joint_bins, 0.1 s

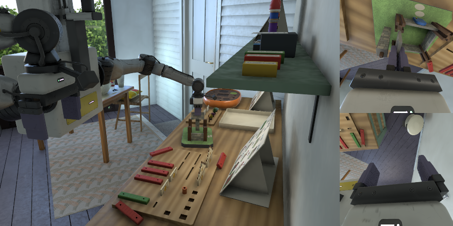R joints 16 119 3 125 124 -89 31, 312 -413 501, 0 0 -100, 0 -100 0, 94. L joints 69 82 -92 75 93 -67 2, 410 671 148, 0 0 -100, 16 -99 0, 5. Torso joints 556. Base. Camera 664 -821 690, -26 91 -34, 96 27 -2

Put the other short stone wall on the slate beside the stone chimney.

128 128 128 128 128 128 128 255 127 128 128 128 128 129 128 0 128 128 128 128
